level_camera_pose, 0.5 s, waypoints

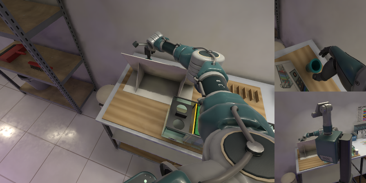R 69 606 709, 0 100 1, -8 -1 100, 72, tips 15 3 124, 24 90 125, 7 90 125, -10 41 66, -22 39 60. Base. Head -28 54. Camera 710, 0 82 58, 100 0 0
R517651427500600501492499600072t500500500i500500500m500500500r500500500l500500500 B500500500 E500500

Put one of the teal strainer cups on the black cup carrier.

R518658427500600500492500600072l500500499
